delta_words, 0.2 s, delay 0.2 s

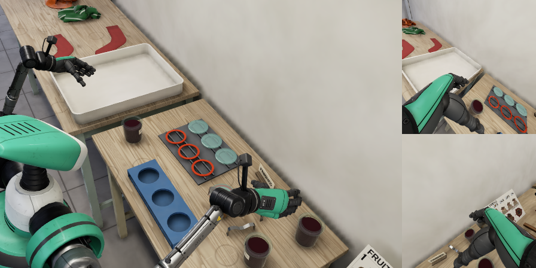R 242 791 656, 24 59 77, 96 0 -29, 96, tips 15 -12 123, 21 106 124, 4 106 125, -13 107 122, -28 104 102. L -394 839 1216, 77 63 -14, -7 -14 -99, 96, tips 15 12 123, 21 -106 124, 4 -106 125, -13 -107 122, -28 -104 102. Base. Camera 1186, 3 68 74, 100 -5 0

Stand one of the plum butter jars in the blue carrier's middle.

R left 2 down 28 near 5 tipaway 0t500500500r500500500l500500500 L right 0 B500500500
